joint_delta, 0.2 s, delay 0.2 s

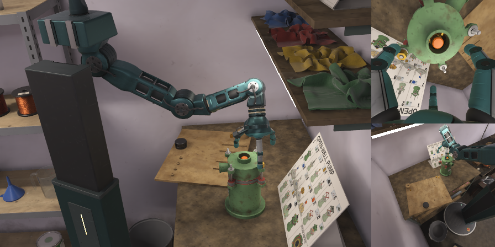R joints 70 52 59 -30 -104 -108, 240 -531 251, 16 8 -98, 86 48 18, 142, tips 0 -81 152, 68 39 153, -68 39 152. Torso joints 816. Base. Camera -928 -947 1041, 75 46 -47, 48 -87 -8

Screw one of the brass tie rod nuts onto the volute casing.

R480537418503527538498t500503501i500500500m500500500 B500500500
